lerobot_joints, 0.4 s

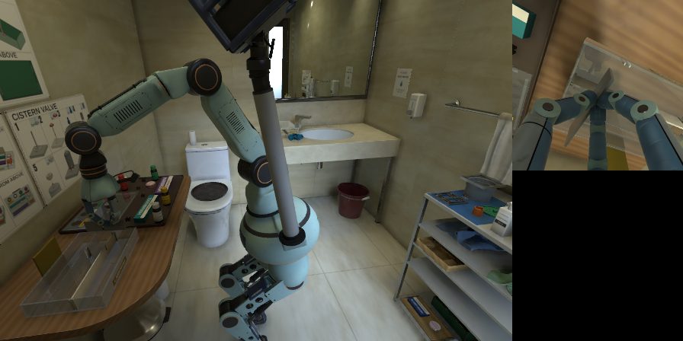R joints -26 12 95 -6 64 -57, 422 201 102, 0 0 -100, 9 100 0, 0, tips 0 -9 147, 5 4 146, -6 4 146. Torso joints 156. Base. Camera 72 838 516, -11 -90 -41, -99 13 -2
{"j1.pos": -26.2, "j2.pos": 12.0, "j3.pos": 94.5, "j4.pos": -5.7, "j5.pos": 63.8, "j6.pos": -56.8, "grip.pos": 0, "thumb_x.pos": 0.0, "thumb_y.pos": -9.3, "thumb_z.pos": 146.7, "index_x.pos": 5.5, "index_y.pos": 3.9, "index_z.pos": 146.1, "middle_x.pos": -6.3, "middle_y.pos": 3.9, "middle_z.pos": 145.8, "t1.pos": 156.3, "forward.pos": 0.0, "left.pos": 0.0, "turn_left.pos": 0.0}

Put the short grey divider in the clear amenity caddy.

{"j1.pos": -29.6, "j2.pos": 14.4, "j3.pos": 93.9, "j4.pos": -6.0, "j5.pos": 61.9, "j6.pos": -57.9, "grip.pos": 3, "thumb_x.pos": 0.0, "thumb_y.pos": 7.3, "thumb_z.pos": 136.9, "index_x.pos": -8.6, "index_y.pos": -10.0, "index_z.pos": 134.1, "middle_x.pos": 7.9, "middle_y.pos": -8.8, "middle_z.pos": 134.8, "t1.pos": 156.4, "forward.pos": 0.0, "left.pos": 0.0, "turn_left.pos": 0.0}
